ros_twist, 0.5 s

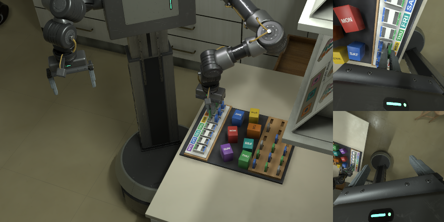R 542 -327 521, 0 0 -100, 0 -100 0, 110. L 360 169 90, 0 0 -100, -59 -81 0, 7. Base. Camera 1781 -226 1606, -69 10 -71, 22 97 -7

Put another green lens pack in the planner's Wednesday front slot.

right_twist: {linear: {x: 0.000, y: 0.000, z: 0.000}, angular: {x: 0.00, y: 0.00, z: 0.00}}
right_gripper: {position: 0.110}
left_twist: {linear: {x: 0.000, y: 0.000, z: -0.012}, angular: {x: 0.00, y: 0.00, z: 0.00}}
left_gripper: {position: 0.000}
cmd_vel: {linear: {x: 0.000, y: 0.000}, angular: {z: 0.000}}
